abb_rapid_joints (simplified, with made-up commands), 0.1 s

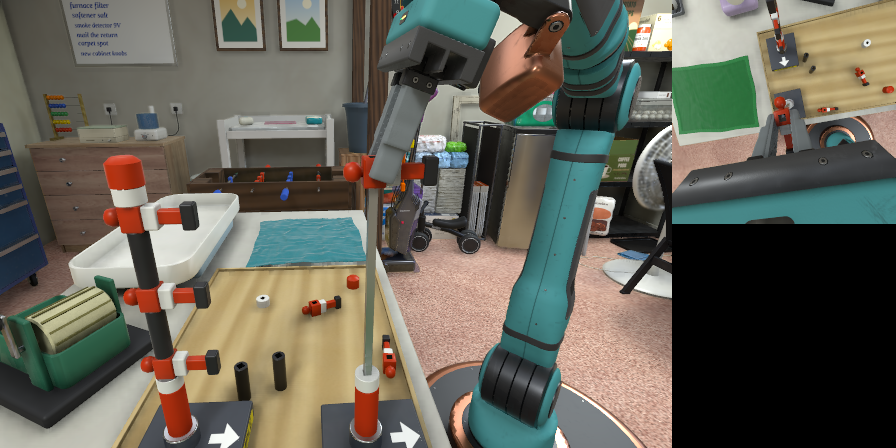R joints -35 -15 92 -13 89 -139, 473 227 360, 32 -4 -94, -13 -99 0, 18. Camera 572 512 417, -19 -92 -35, -98 20 -1
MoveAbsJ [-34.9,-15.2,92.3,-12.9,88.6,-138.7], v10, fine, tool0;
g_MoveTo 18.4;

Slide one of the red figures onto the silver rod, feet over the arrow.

MoveAbsJ [-34.8,-15.4,93.2,-12.8,87.8,-138.6], v40, fine, tool0;
g_MoveTo 10.6;
